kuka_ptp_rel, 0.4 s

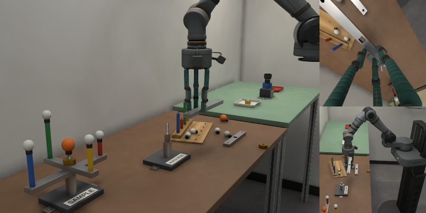R joints 6 -10 34 110 -10 42 -81, 568 10 970, -1 1 -100, -96 28 1, 38. Torso joints 839. Base. Camera 327 1143 1253, 30 -92 -24, -95 -31 0

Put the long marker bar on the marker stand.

PTP_REL {A1 -6.15, A2 -0.16, A3 7.11, A4 -20.56, A5 -5.12, A6 15.95, A7 1.65}
GRIP(0.8)
